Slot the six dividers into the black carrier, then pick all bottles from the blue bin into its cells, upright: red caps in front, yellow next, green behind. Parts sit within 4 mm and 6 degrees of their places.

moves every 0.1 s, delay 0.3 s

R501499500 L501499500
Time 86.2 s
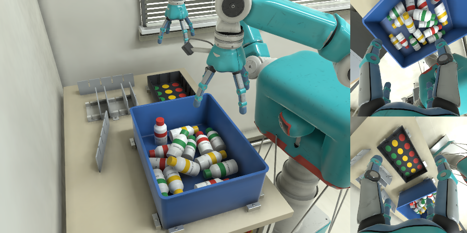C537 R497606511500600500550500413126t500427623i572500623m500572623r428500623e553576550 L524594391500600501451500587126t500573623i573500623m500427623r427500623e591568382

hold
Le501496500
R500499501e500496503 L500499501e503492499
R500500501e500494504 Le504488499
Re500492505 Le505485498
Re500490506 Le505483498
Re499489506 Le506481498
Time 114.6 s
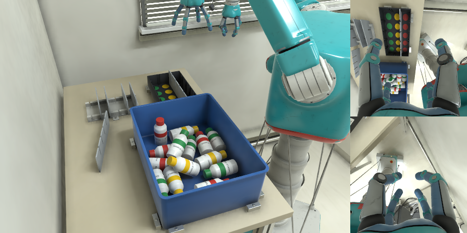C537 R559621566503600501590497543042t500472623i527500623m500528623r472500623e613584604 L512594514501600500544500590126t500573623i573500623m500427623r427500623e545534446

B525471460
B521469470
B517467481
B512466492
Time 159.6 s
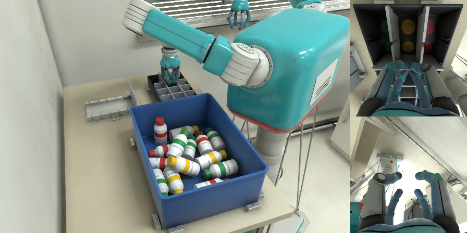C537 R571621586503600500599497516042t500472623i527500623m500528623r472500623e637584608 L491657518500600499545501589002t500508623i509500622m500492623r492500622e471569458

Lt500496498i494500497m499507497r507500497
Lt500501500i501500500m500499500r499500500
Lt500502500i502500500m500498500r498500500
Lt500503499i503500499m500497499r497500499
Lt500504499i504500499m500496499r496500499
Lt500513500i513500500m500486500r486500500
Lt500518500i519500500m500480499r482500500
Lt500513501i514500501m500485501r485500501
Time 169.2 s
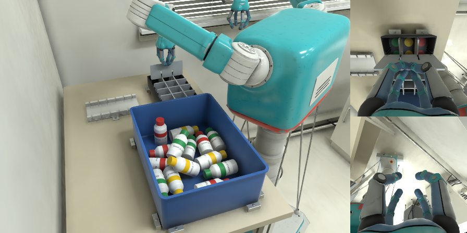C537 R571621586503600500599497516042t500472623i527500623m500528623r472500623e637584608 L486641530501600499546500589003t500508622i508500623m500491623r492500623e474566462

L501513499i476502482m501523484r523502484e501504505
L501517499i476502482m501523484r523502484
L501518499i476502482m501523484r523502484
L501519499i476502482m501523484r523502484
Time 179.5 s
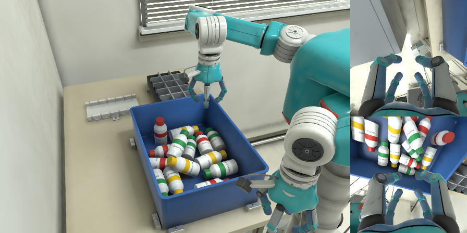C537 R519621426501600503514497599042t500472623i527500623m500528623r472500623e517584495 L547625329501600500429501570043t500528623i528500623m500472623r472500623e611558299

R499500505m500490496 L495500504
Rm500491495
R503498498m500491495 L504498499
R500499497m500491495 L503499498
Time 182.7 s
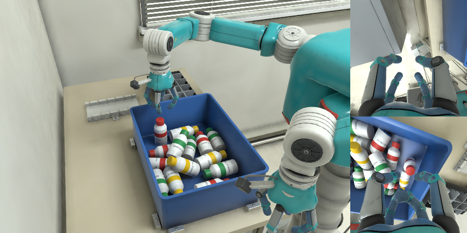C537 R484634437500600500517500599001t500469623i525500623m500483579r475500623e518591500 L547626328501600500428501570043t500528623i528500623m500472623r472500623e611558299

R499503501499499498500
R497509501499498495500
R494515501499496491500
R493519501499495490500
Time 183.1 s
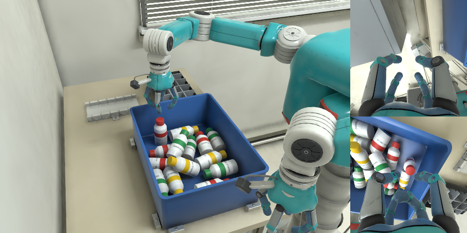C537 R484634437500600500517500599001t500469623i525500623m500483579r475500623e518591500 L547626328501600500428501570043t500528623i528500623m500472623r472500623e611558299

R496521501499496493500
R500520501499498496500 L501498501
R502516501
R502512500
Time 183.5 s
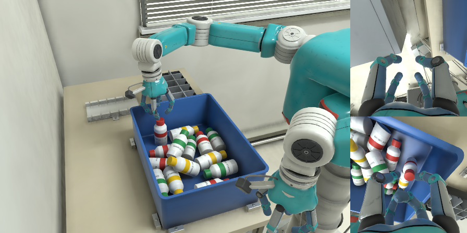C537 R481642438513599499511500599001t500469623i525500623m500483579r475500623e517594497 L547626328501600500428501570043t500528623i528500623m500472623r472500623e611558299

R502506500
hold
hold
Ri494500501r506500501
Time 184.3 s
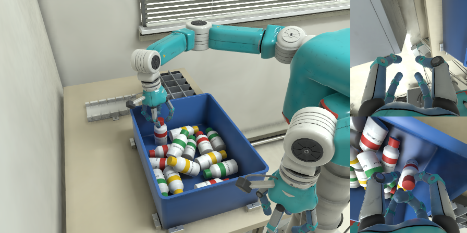C537 R482649438515599498510500599001t500469623i523500624m500483579r477500623e517598497 L547625328501600500428501570043t500528623i528500623m500472623r472500623e611558299

hold
Ri494500500r506500500
Ri492500499r508500499
hold
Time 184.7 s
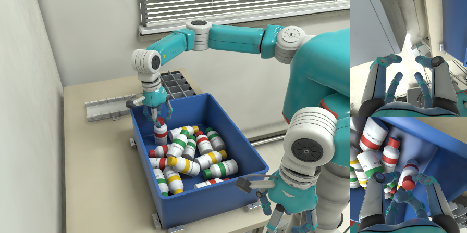C537 R482649438515599498510500599001t500469623i519500626m500483579r481500626e517598497 L547625328501600500428501570043t500528623i528500623m500472623r472500623e611558299

hold
hold
R501497501
R501492501
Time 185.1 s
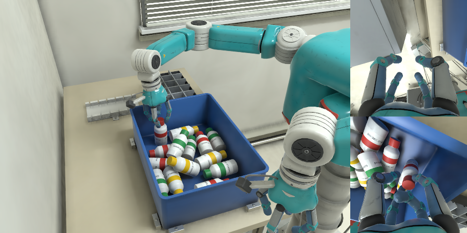C537 R482648438515599498510500599001t500469623i519500627m500483579r481500627e517598497 L547625328501600500428501570043t500528623i528500623m500472623r472500623e611558299

R501483500
R501472500
R501461501500501500500
R501454502501502501500
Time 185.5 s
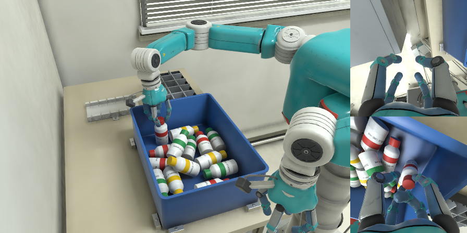C537 R482647438515599498510500599001t500469623i519500628m500483579r482500627e517598497 L547626328501600500428501570043t500528623i528500623m500472623r472500623e611558299

R502450506501503501500e502473500
R503450513501504501500e505469505
R504455524501505502500e511472516
R506465535501505502500e516476525
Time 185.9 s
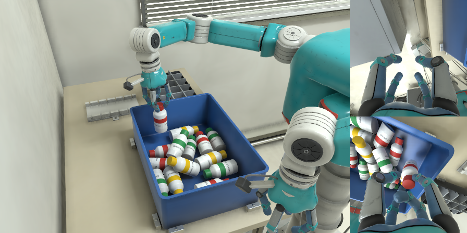C537 R482630438514599499512500599001t500469623i519500628m500483579r482500627e517592496 L547625328501600500428501570043t500528623i528500623m500472623r472500623e611558299

R508477547501505502500e523481536
R509487555501506502500
R509495559501506502500
R510499561501505502500
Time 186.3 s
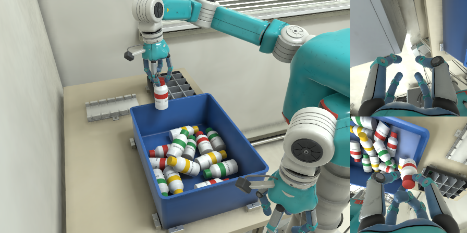C537 R484613450511599499519499598001t500469623i519500628m500483579r482500627e521580503 L547625328501600501428501570043t500528623i528500623m500472623r472500623e611558299

R510500561501505502500
R510499561500505502500
R510499562500505502500
R509500562501505502500
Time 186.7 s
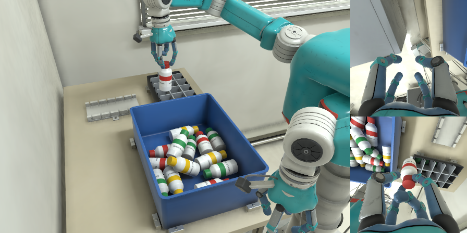C537 R487612475508600499528499596001t500469623i519500628m500483579r482500627e535575520 L547625328501600501428501570043t500528623i528500623m500472623r472500623e611558299

R509500561501505502500
R509500561501505502500
R510502560501505502500
R509504557501505502500
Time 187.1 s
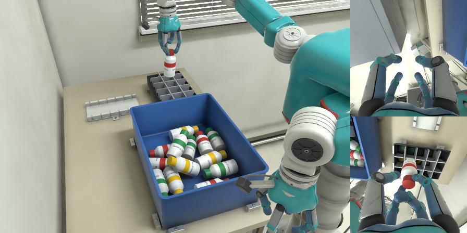C537 R491613502505600499535499594001t500469623i519500628m500483579r482500627e552569532 L547625328501600500428501570043t500528623i528500623m500472623r472500623e611558299

R508509551500504502500
R506515543500504502500
R505519532e509501503
R503520521501502501500e504503503
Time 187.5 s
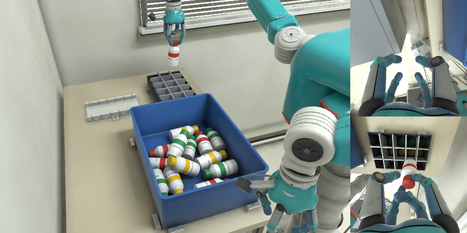C537 R495615527502600500542499591001t500469623i519500628m500483579r482500627e565564536 L547625328501600500428501570043t500528623i528500623m500472623r472500623e611558299

R502518510
R501515504
R501509501
R501504500
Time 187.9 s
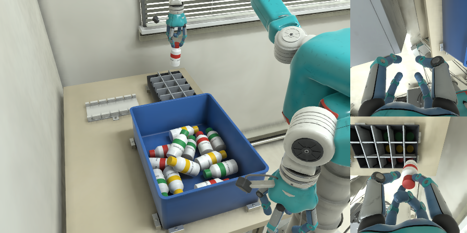C537 R497623540500600500545500589001t500469623i519500628m500483579r482500627e569564537 L547625328501600500428501570043t500528623i528500623m500472623r472500623e611558299

hold
hold
hold
R502504499
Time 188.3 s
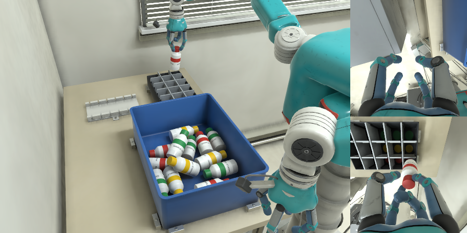C537 R497627540500600500545500589001t500469623i519500628m500483579r482500627e569564537 L547625328501600500428501570043t500528623i528500623m500472623r472500623e611558299

R503508497
R503509498
R501508499
R500507500
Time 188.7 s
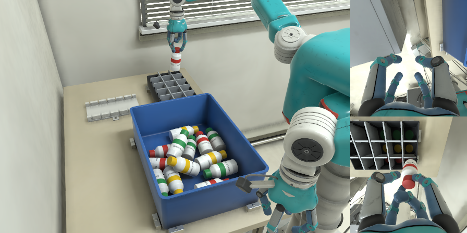C537 R498629540500600501545499589001t500469623i519500628m500483579r482500627e569564537 L547625328501600500428501570043t500528623i528500623m500472623r472500623e611558299

R501506500
R501503500
hold
hold
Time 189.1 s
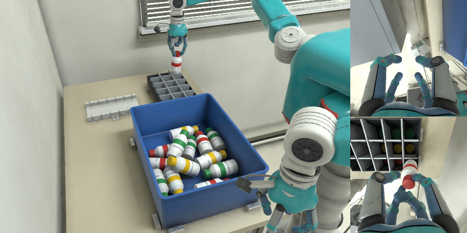C537 R498633539500600500545499589001t500469623i519500628m500483579r482500627e569564537 L547625328501600500428501570043t500528623i528500623m500472623r472500623e611558299

R498509502498500497500
R496519503496500494500
R494525504495500492500
R494526504495500492500
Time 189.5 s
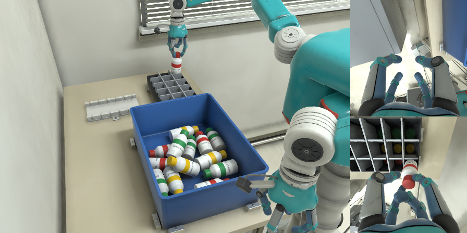C537 R498634539500600500545500589001t500469623i519500628m500483579r482500627e569564537 L547625328501600500428501570043t500528623i528500623m500472623r472500623e611558299

R496523502497500494500
R499518501
R501510501
hold
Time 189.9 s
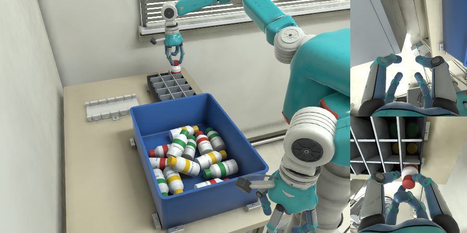C537 R496645541512599493545501589001t500469623i519500628m500483579r482500627e559569536 L547625328501600500428501570043t500528623i528500623m500472623r472500623e611558299

hold
hold
Ri506500500r494500500
hold
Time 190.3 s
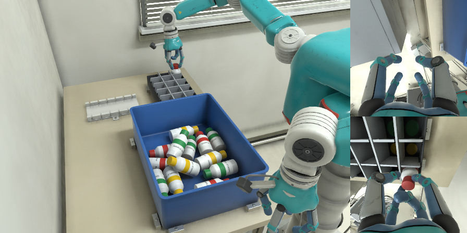C537 R496649541513599493545501589001t500469623i518500627m500483579r481500628e556571535 L547625328501600500428500570043t500528623i528500623m500472623r472500623e611558299

R500500500
Ri506500499r495500499
Rr496500499
R501499500i504500499
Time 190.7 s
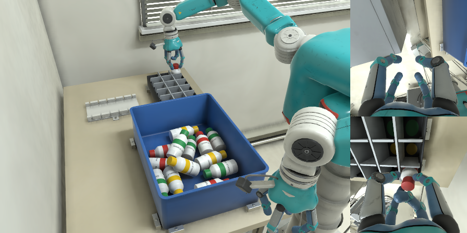C537 R496649541513599493545500589001t500469623i522500627m500483579r477500627e556571535 L547625328501600500428501570043t500528623i528500623m500472623r472500623e611558299

Ri501500499r498500499
Ri500500498r500500498
hold
Ri499500498r501500498
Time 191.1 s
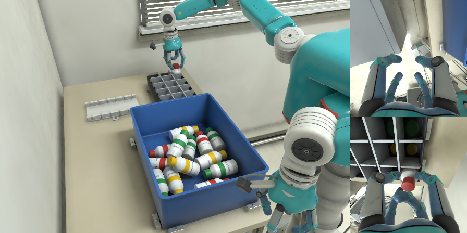C537 R496649541513599493545500589001t500469623i527500626m500483579r473500626e556571535 L547625328501600500428501570043t500528623i528500623m500472623r472500623e611558299

Rr501500498
hold
R500496501
R500486501
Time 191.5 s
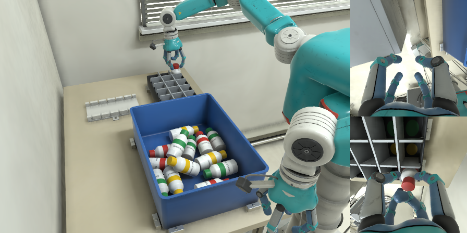C537 R496649541513599493545500589001t500469623i525500624m500483579r474500624e556571535 L547625328501600500428501570043t500528623i528500623m500472623r472500623e611558299

R501474499
R502459495500501500500
R502452488500502500500
R503465469501505500500
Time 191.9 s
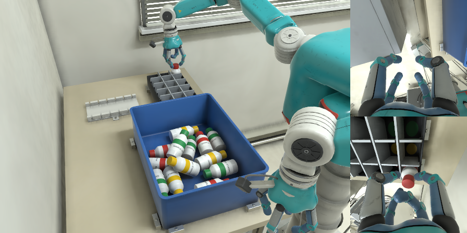C537 R495646541513599493545500589001t500469623i525500623m500483579r475500623e557571535 L547625328501600500428501570043t500528623i528500623m500472623r472500623e611558299

R505485450502508500500
R506496441502510501500e502501501
R506498440502511501500
R506499439502511501500
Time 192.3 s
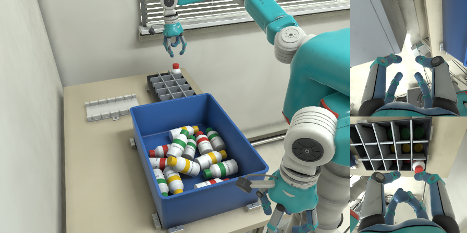C537 R496630531512599493550500587001t500469623i525500623m500483579r475500623e561567536 L547625328501600500428501570043t500528623i528500623m500472623r472500623e611558299

R506500439502511501500
R506500439501511501500
R506499439501511501500
R505499439501511501500
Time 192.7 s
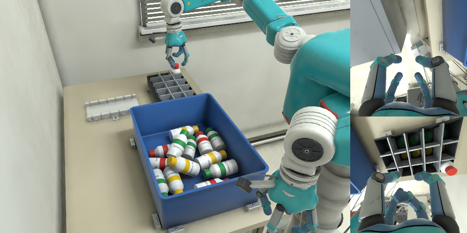C537 R498630505510599495563498578001t500469623i525500623m500483579r475500623e560568535 L547625328501600500428501570043t500528623i528500623m500472623r472500623e611558299

R505500439501511501500
R506500439501511501500
R506499439501511501500
R506499439501510502500e462511467
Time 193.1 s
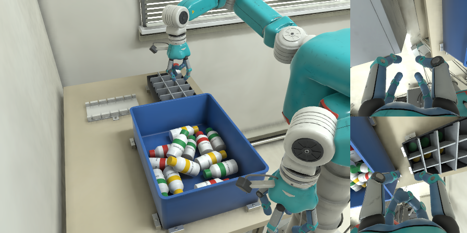C537 R500631478507600496574497567001t500469623i525500623m500483579r475500623e550571531 L547625328501600500428501570043t500528623i528500623m500472623r472500623e611558299

R506499439501510502500
R506499440501511501500
R506500440501511501500
R505500439501511502500
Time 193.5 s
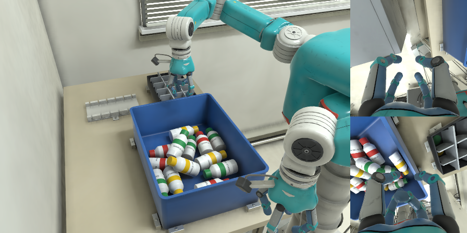C537 R502631451505600498584498555001t500469623i525500623m500483579r475500623e533577520 L547625328501600500428501570043t500528623i528500623m500472623r472500623e611558299

R506499439501511502500
R506499440501511502500e481503442
R505502442500510502500e487501444
R505512455500508501500
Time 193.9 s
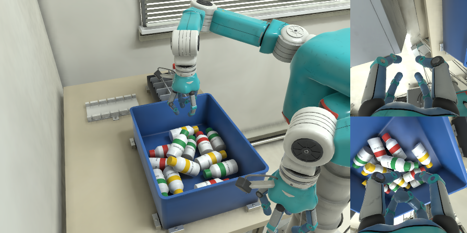C537 R504631425502600499591498541001t500469623i525500623m500483579r475500623e519582499 L547625328501600500428501570043t500528623i528500623m500472623r472500623e611558299

R504520471500505501500
R502518487
R501512497
R501506500
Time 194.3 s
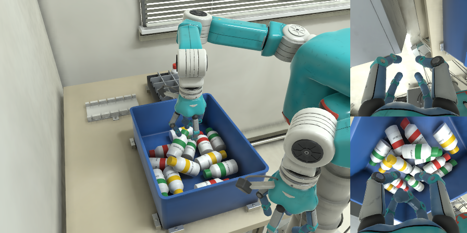C537 R506635403500600501596499528001t500469623i525500623m500483579r475500623e513583476 L547626328501600501428501570043t500528623i528500623m500472623r472500623e611558299

R501502500500500500500
hold
hold
hold
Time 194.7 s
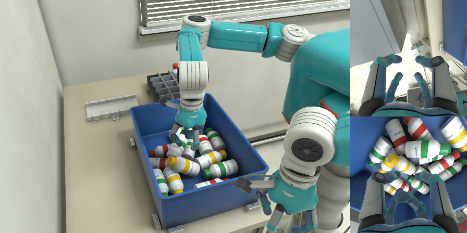C537 R506640401500600500596500527001t500469623i525500623m500483579r475500623e512586473 L547625328501600500428501570043t500528623i528500623m500472623r472500623e611558299

R492503499500501500500
R484509495
R477514492500502500500
R474517491499502500500
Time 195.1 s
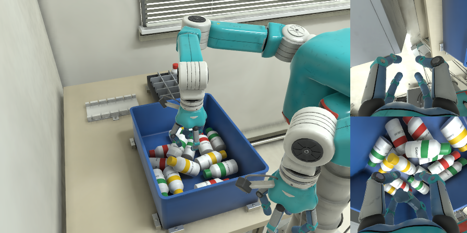C537 R505640400500600500596500527001t500469623i525500623m500483579r475500623e512587472 L547625328501600500428501570043t500528623i528500623m500472623r472500623e611558299

R479520494499502500500
R487521496
R494517498
R499514500
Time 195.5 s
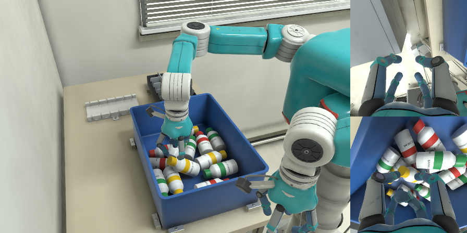C537 R495648397500600500597500524001t500469623i525500623m500483579r475500623e512590468 L547625328501600500428501570043t500528623i528500623m500472623r472500623e611558299

R501507501
hold
R501499500
hold
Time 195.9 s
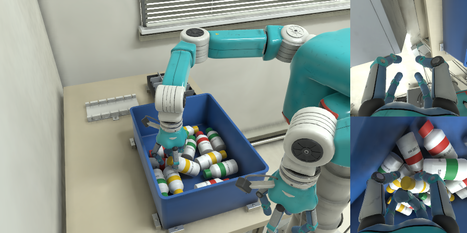C537 R493655397500600500597500524001t500469623i525500623m500483579r475500623e511595466 L547625328501600500428501570043t500528623i528500623m500472623r472500623e611558299

hold
hold
Ri494500501r506500501
hold
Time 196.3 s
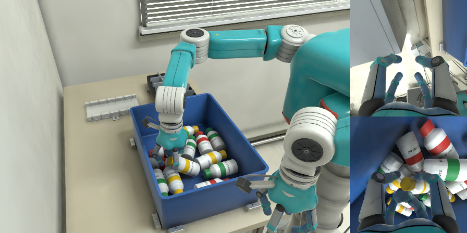C537 R493656396500600500597500524001t500469623i525500623m500483579r475500623e511595466 L547625328501600500428501570043t500528623i528500623m500472623r472500623e611558299

Ri494500501r506500501
Ri494500501r506500501
Ri493500500r506500501
Rr506500500
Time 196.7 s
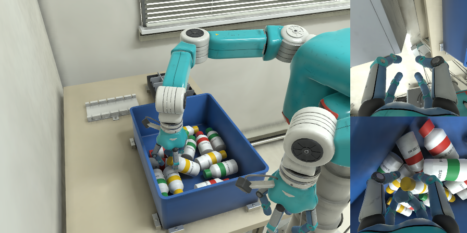C537 R493656396500600500597500524001t500469623i521500624m500483579r479500624e511595466 L547625328501600500428501570043t500528623i528500623m500472623r472500623e611558299

Ri492500499r507500500
Ri491500498r509500498
hold
Ri491500497
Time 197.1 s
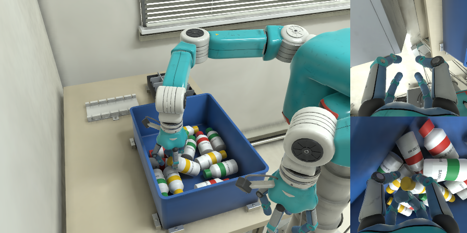C537 R493655396500600500597500524001t500469623i519500626m500483579r481500626e512595466 L547625328501600500428501570043t500528623i528500623m500472623r472500623e611558299

hold
hold
R502489501
R505478502
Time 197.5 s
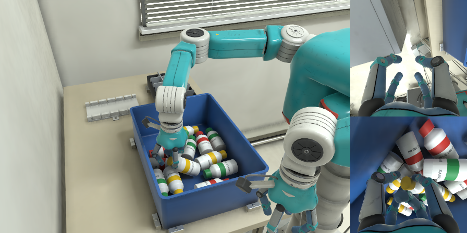C537 R493655396500600500597500524001t500469623i518500627m500483579r482500627e511595466 L547625328501600500428501570043t500528623i528500623m500472623r472500623e611558299

R509472502
R511472503
R512475503
R512478503
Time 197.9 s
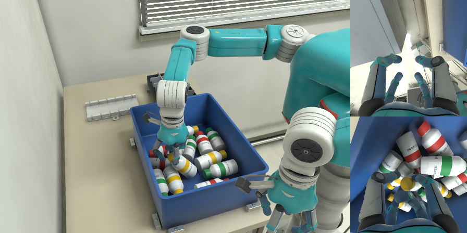C537 R494650397500600500597500524001t500469623i518500627m500483579r481500627e511593467 L547625328501600501428501570043t500528623i528500623m500472623r472500623e611558299

R510480503
R507482503
R505489502
hold
